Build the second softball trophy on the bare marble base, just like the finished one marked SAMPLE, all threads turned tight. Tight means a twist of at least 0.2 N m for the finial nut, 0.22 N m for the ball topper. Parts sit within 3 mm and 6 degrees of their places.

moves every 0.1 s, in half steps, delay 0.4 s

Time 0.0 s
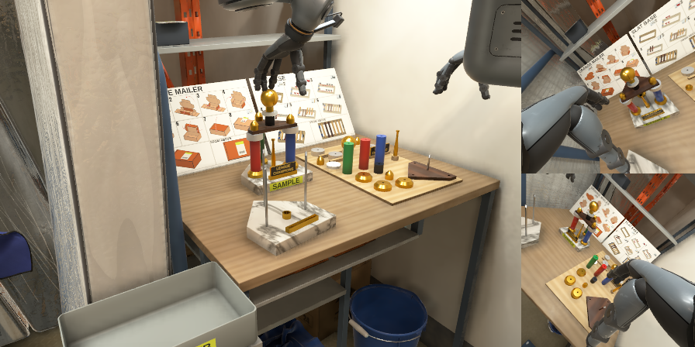C522 R628553512501600500432501573096t517487622i529606624m506607625r482607621e686533421 L514544503500600500568500427096t517513622i529394623m506393625r482393621e496488402

hold
L498492486500498500500
L492482464500494500500
L483466437500490500500
L478454411500486500500
L473446397499482499500
L472444393499482499500
L475442393499482499500e464474416
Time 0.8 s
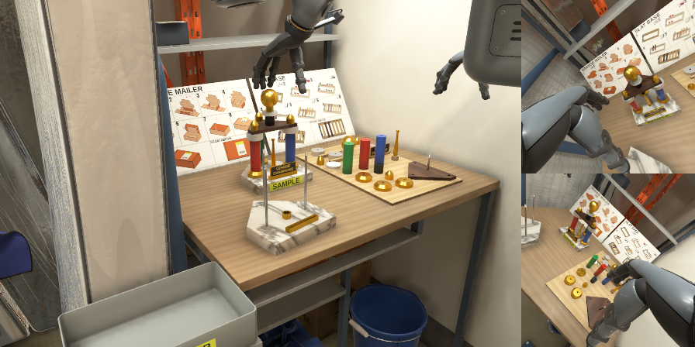C522 R628553512500600500432501574096t517487622i529606624m506607625r482607621e686533421 L513541498499600500570501429096t517513622i529394623m506393625r482393621e494487399

L475442393497482500500
L473442394497482500500
L472442393497482500500
L473442391497482500500
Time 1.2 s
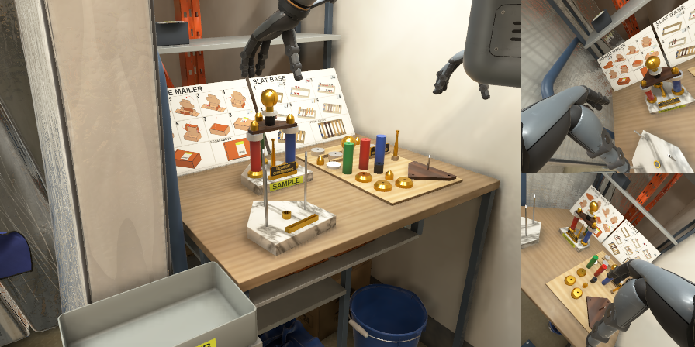C522 R628553512501600500432501573096t517487622i529606624m506607625r482607621e686533421 L507530476500600501579501438096t517513622i529394623m506393625r482393621e484480384

L475442393499482499500
L473442391499480499500
L472442393499480499500
L472442393497482500500
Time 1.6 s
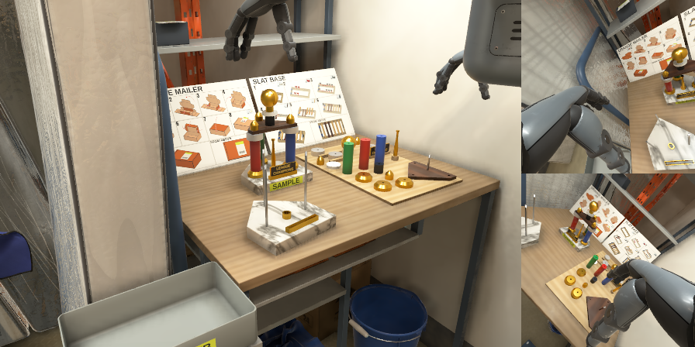C522 R628553512501600500432501573096t517487622i529606624m506607625r482607621e686532421 L501517453499600501586501449096t517513622i529394623m506393625r482393621e479474364

L475442393497482500500
L475440393499482499500
L472440393499482499500
L472440393499482499500
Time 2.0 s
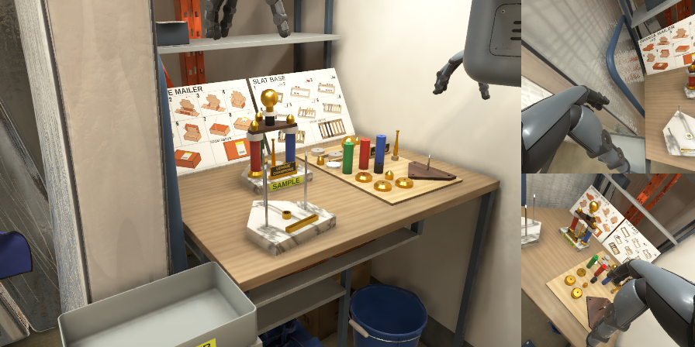C522 R628553512501600500432501573096t517487622i529606624m506607625r482607621e686532421 L495505430500600501593501462096t517513622i529394623m506393625r482393621e480465341

L475440393500482500500
L475440393500482500500e639468412
L473440394500482500500
L470442394500482500500e603520446
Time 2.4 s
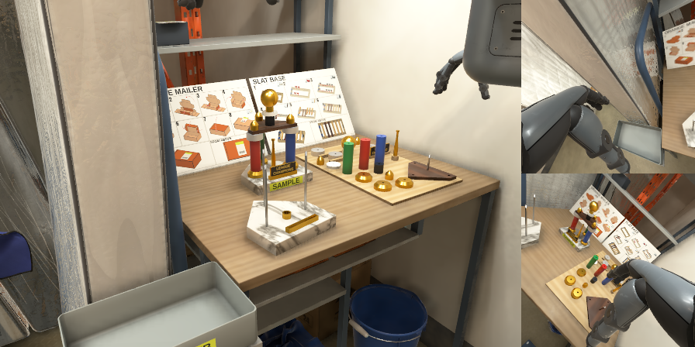C522 R628553512501600500432501573096t517487622i529606624m506607625r482607621e686532421 L489493407500600500597500475096t517513622i529394623m506393625r482393621e495453315

L469444393497482500500e564546457
L470444394497482500500e530562467
L470446397499482499500e519554477
L475456411499484499500e519534485
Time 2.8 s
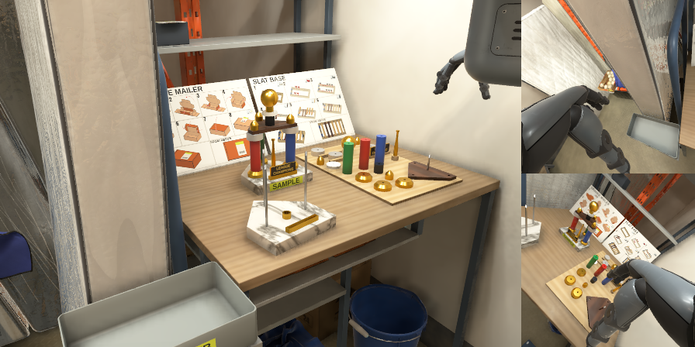C522 R629553512500600500432501573096t517487622i529606624m506607625r482607621e686532421 L485482386500600501599500486096t517513622i529394623m506393625r482393621e525446295

L483466434497488500500e512520492
L490478463499492501500e503512497
L496492487499496501500e499506499
hold
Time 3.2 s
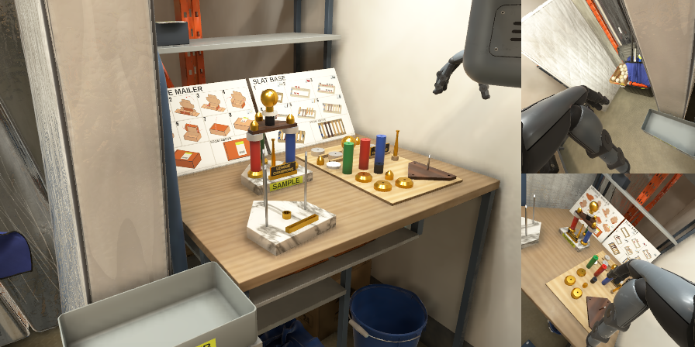C522 R628553512501600500432501573096t517487622i529606624m506607625r482607621e686533421 L478470363500600501600500499096t517513622i529394623m506393625r482393621e535457287

hold
hold
hold
hold
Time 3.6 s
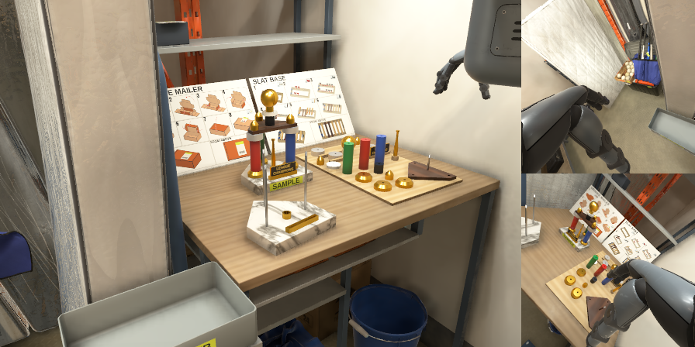C522 R628553512500600500432500573096t517487622i529606624m506607625r482607621e686533421 L476465354500600501600500506096t517513622i529394623m506393625r482393621e537460286

R500506500e500508500 L500504500e499506501
R500514500e500516500 L500514500e500514500
R500524500e500526500 L500524500e500524500
R500532500e500534500 L500534500e499534501
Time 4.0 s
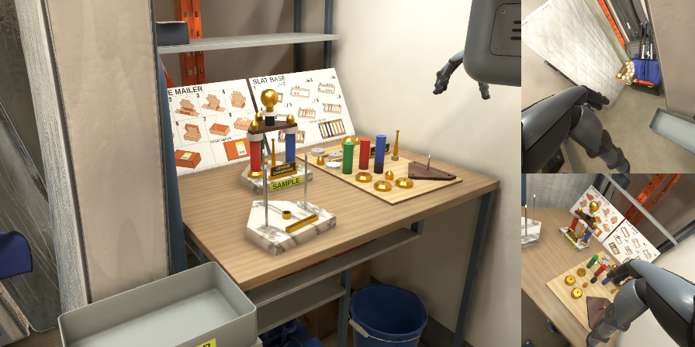C522 R628553512501600500432501573096t517487622i529606624m506607625r482607621e686532421 L476465354500600500600500506096t517513622i529394623m506393625r482393621e537460286

R500542500e500540500 L500542500e500540500
R500550500e500542497 L500548500e504542499
R500552500e499542496 L500550500e504544499
R500544500e499542499 L500544500e501542499
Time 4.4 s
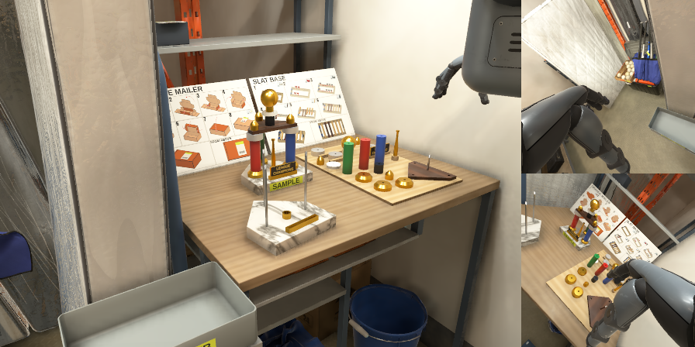C522 R628557512501600500432501573096t517487622i529606624m506607625r482607621e686536421 L476469354500600500600500506096t517513622i529394623m506393625r482393621e537463286

R500540500e500540500 L500540500e500540500
R500538500e500540500 L500540500e500540500
R500538500e500540500 L500540500e500538500
R500540500e500540500 L500540500e500538500
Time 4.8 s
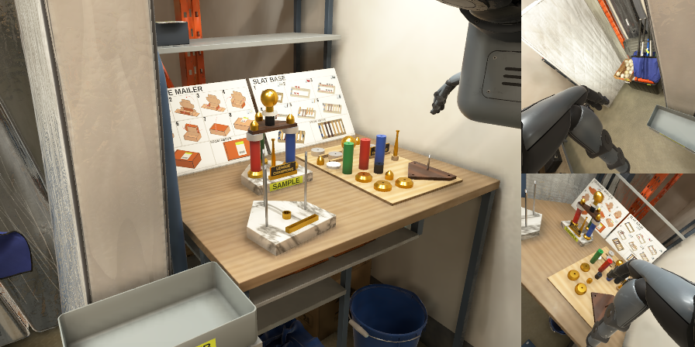C522 R628568512501600500432501573096t517487622i529606624m506607625r482607621e686544421 L476479354500600500600500506096t517513622i529394623m506393625r482393621e538473286

R500540500e501540501 L500538500e499540501
R500540500e500542500 L500542500e499542501
R500538500e500540500 L500540500e499540501
R500538500e500540500 L500538500e499538501
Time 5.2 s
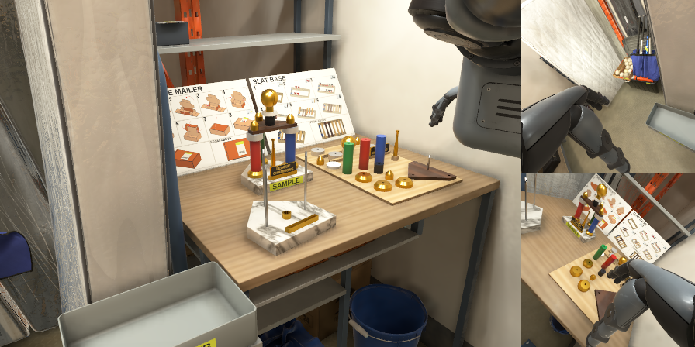C522 R628575512501600500432501573096t517487622i529606624m506607625r482607621e686553421 L476487354500600500600500506096t517513622i529394623m506393625r482393621e538481286

R500540500e500540500 L500538500e500540500
R500538500e500540500 L500538500e500540500
R500540500e500540500 L500540500e500540500
R500540500e500540500 L500542500e500540500
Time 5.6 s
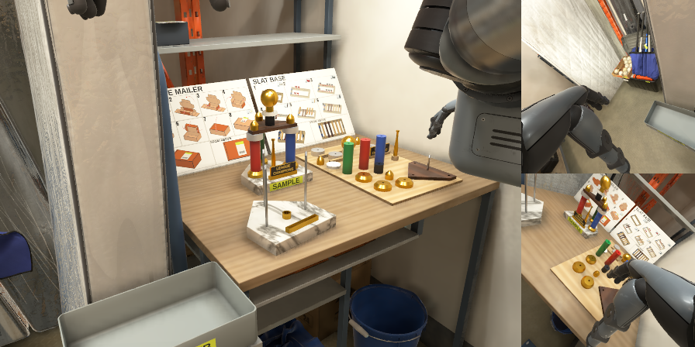C522 R628585512501600500432501573096t517487622i529606624m506607625r482607621e686562421 L476497354500600500600500506096t517513622i529394623m506393625r482393621e538490286

R500540500e500540500 L500540500e500540500
R500538500e501540501 L500538500e499540501
R500542500e500542500 L500542500e500540500
R500540500e500542500 L500540500e500540500
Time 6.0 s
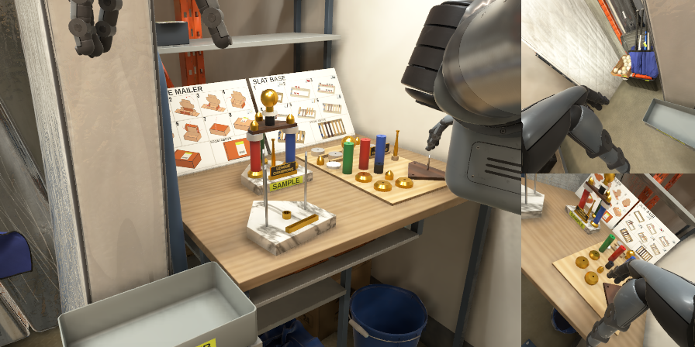C522 R628592512501600500432501573096t517487622i529606624m506607625r482607621e686571421 L476505354500600500600500506096t517513622i529394623m506393625r482393621e538499286

R500540500e500542500 L500540500e500540500
R500540500e501540501 L500540500e499542501
R500536500e501540501 L500536500e496540501
R500526500e501538504 L500526500e491536502
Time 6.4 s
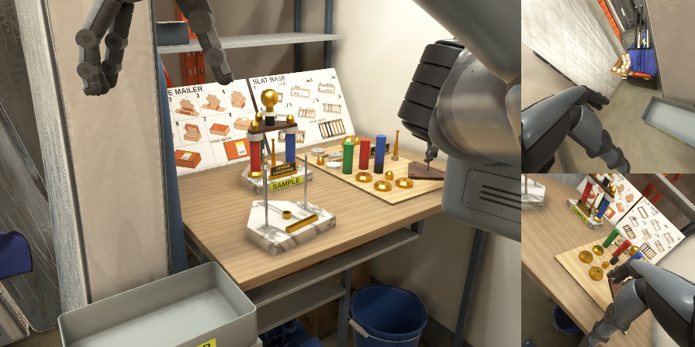C522 R628603512501600500432501573096t517487622i529606624m506607625r482607621e686580421 L476515354500600500600500506096t517513622i529394623m506393625r482393621e538508286

R500516500e501524504 L500516500e494522503
hold
hold
hold
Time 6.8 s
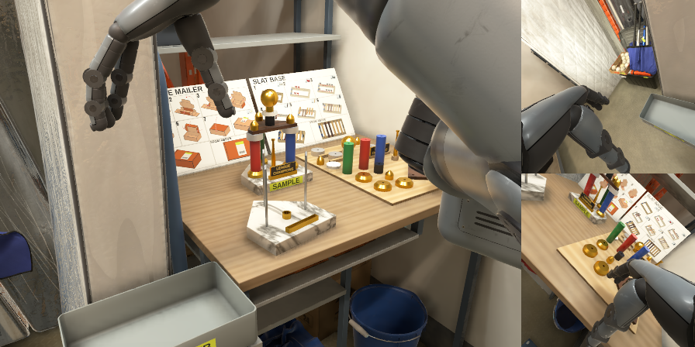C522 R628611512501600500432501573096t517487622i529606624m506607625r482607621e686589421 L476523354500600500600500506096t517513622i529394623m506393625r482393621e537517286

hold
hold
R499484501t500505501i499495501m500494500r500495500
R501462510501502499500t500511502i499489501m500489500r501489500e434556517
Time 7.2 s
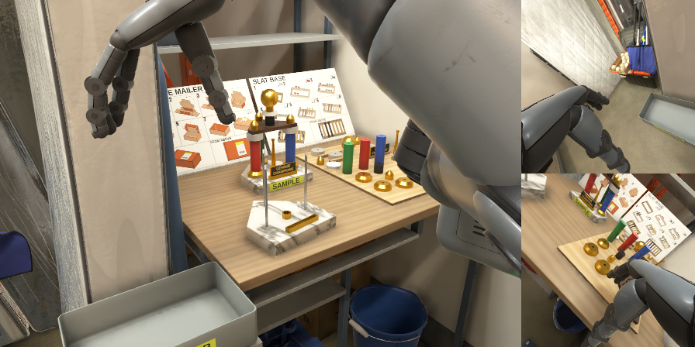C522 R628612512501600500432501573096t517487622i529606624m506607625r482607621e686592421 L476524354500600500600500506096t517513622i529394623m506393625r482393621e537519286

R496454517i499489501m500488500r501488500e364600538
R483452535499502501500t500512500i499488500m500488500r501489500e391568573
R475450564497504500500t500511500i499488500m500488500r501488500e455516604
R471458595499508499500t500510500i499489500m500488500r501488500e478488621
R464470612500510500500t500512500i499489500m500488500r501488500
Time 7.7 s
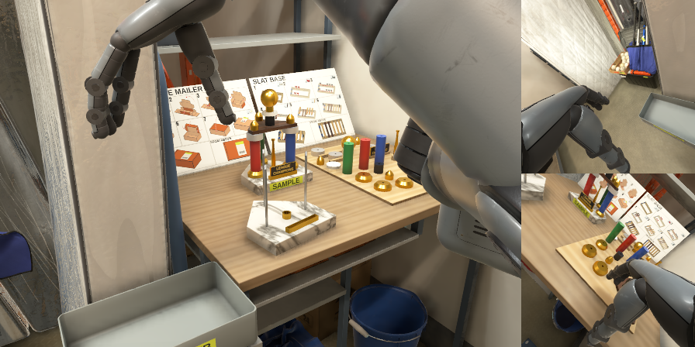C522 R629608513501600501433500574092t517492623i528600625m506601625r483601621e681596423 L476524354500600500600500506096t517513622i529394623m506393625r482393621e537519286

R461474617501510501500t500512500i499489500m500488500r501488500
R459476617503510500500t500510500i499488500m500488500r501488500
R459476617501510499500t500509500i499488500m500488500r501488500
R460476619503510500500t500509500i499494500m500495500r500495500
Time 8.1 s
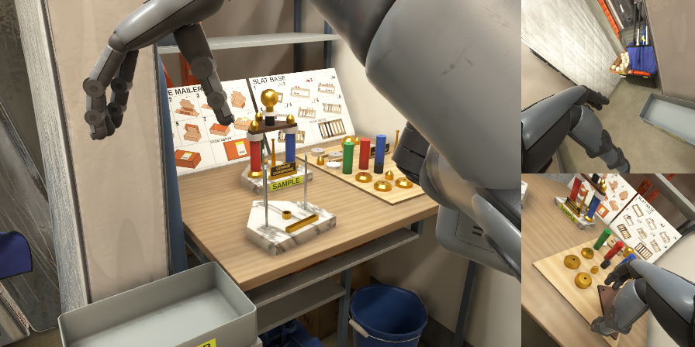C522 R624598526500600499435501576063t517506624i527585625m506586625r484586621e666603443 L476524354500600500600500506096t517513622i529394623m506393625r482393621e537519286

R461476620503510500500t500509500i500495500m500495500r500495500
R460476619503510500500t500505499i500495499m500497499
R459476617503510500500t500500499i500498500m500499500r500498500
R462488609503510500500t500502499i500498499m500499499r500499500
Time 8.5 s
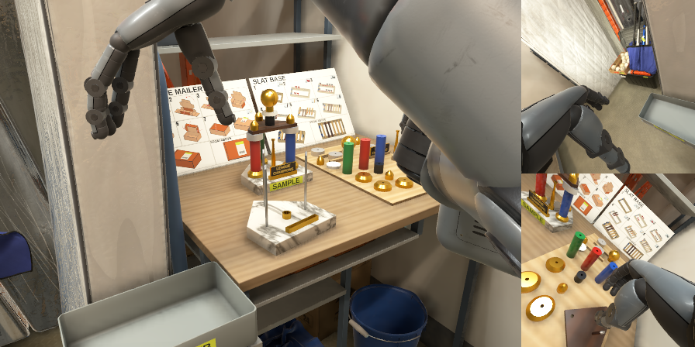C522 R615592551501600499441501581036t517519624i526571625m506571625r485571621e659596467 L476524354500600500600500506096t517513622i529394623m506393625r482393621e537519286

R470512588504508502500t501513497i500494498m500497499
R478534561504504502500t500502500i500501500m500499500
R489546532503502500500t500504500i500498500m500499500
R494544511t499494502i500504501m500501501
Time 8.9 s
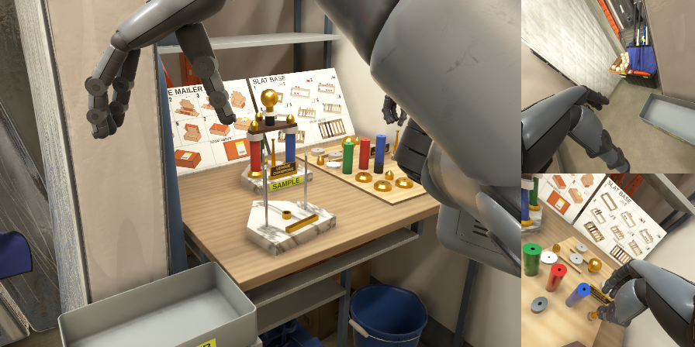C522 R607587577501600499447502585023t517526623i525565624m506567624r486567621e648582485 L476524354500600500600500506096t517513622i529394623m506393625r482393621e537519286

R499528501
R499510499
hold
hold
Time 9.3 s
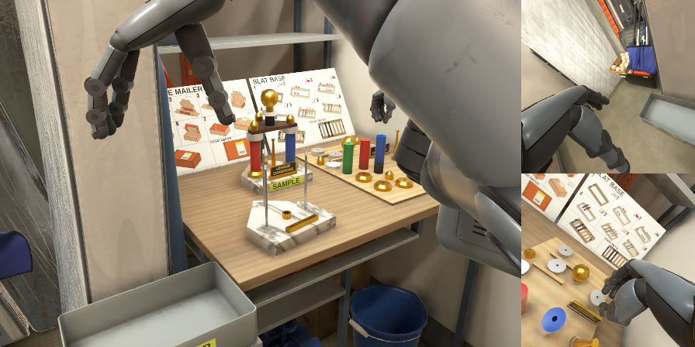C522 R603590591500600499451501587016t517532622i525563624m506565624r486566621e640575492 L476524354500600500600500506096t517513622i529394623m506393625r482393621e537519286

hold
R500518500
R500538500
R500550500
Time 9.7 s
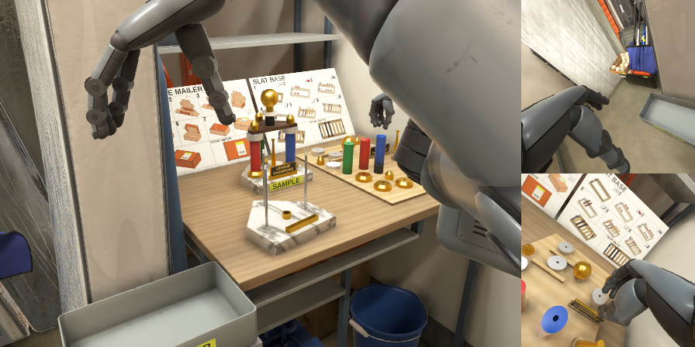C522 R603595591500600500451500587022t517528624i525566624m506566625r486566621e640576491 L476524354500600500600500506096t517513622i529394623m506393625r482393621e537519286

R500552503
R499554501
R500552500500498500500
R500544500
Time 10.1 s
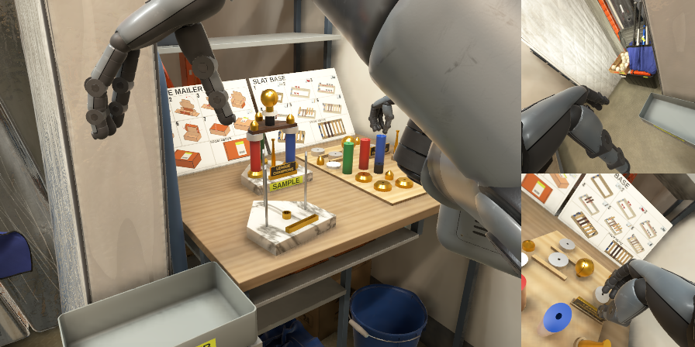C522 R602601591500600500451500587022t517527624i525566624m506566625r486566621e640578490 L476524354500600500600500506096t517513622i529394623m506393625r482393621e537519286

R500534500
R500520500
hold
hold
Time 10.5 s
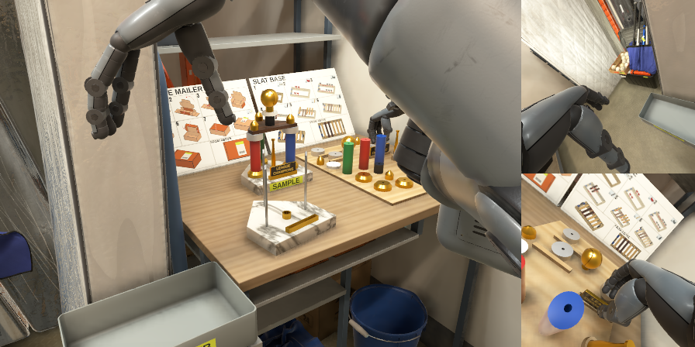C522 R602612592500600500450500587022t517527624i525566624m506566625r486566621e640581488 L476524354500600500600500506096t517513622i529394623m506393625r482393621e537519286

hold
Rt500506500i500496500m500495500r500494500
hold
Rt500506500i500496500m500495500r501494500
Rt500505500i500496500m500495500r501494500
Rt500505500i500496500m500495500r501494500
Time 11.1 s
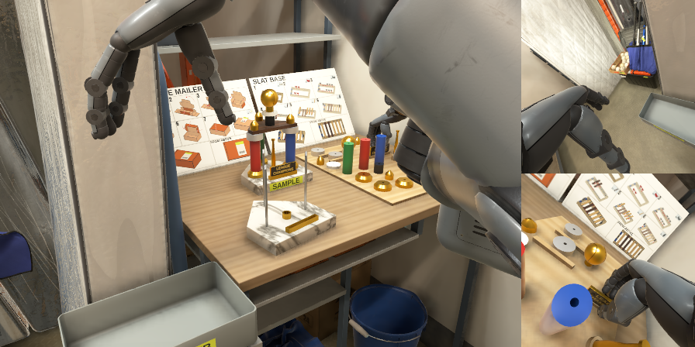C522 R602615592500600500450500587022t517527624i525566624m506566625r486566621e640582487 L476524354500600500600500506096t517513622i529394623m506393625r482393621e537519286

Rt500505500i500496500m500495500r501494500
Rt500505500i500496500m500495500r500494499
Rt500500499i500496500m500494500r500499499
Rt500500499i500495500m500500499
